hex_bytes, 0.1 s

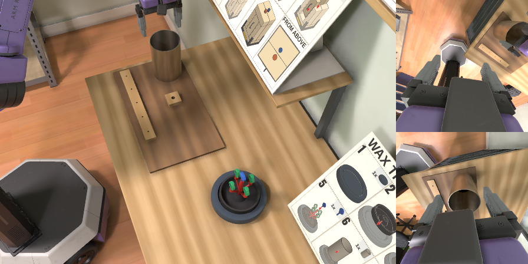R -104 842 919, 0 100 0, 93 0 36, 94. L -285 701 980, 0 100 0, 71 0 -71, 94. Base. Camera 1010, 0 84 55, 100 0 0

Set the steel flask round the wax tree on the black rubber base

7F37FB88B800800800007800800800800800800000800800800
